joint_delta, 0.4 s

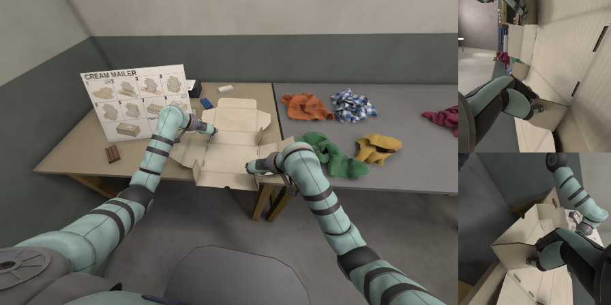R joints 32 14 -26 115 72 -103 -15, 445 -16 64, 37 0 -93, -1 100 -1, 0, tips 11 35 104, 18 42 104, 3 46 106. L joints 40 21 1 84 81 -93 -60, 610 190 61, 54 1 -84, -1 100 0, 0, tips 12 -34 103, 17 -43 105, 2 -44 106. Torso joints 218. Base. Head 10 44. Camera 154 15 552, 59 12 -80, 17 -98 -3

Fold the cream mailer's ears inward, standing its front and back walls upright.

R598517531351675439563500t508531482i497484491m501485492 L429499510590488530468501t505472485i499519490m502514491 B500500500
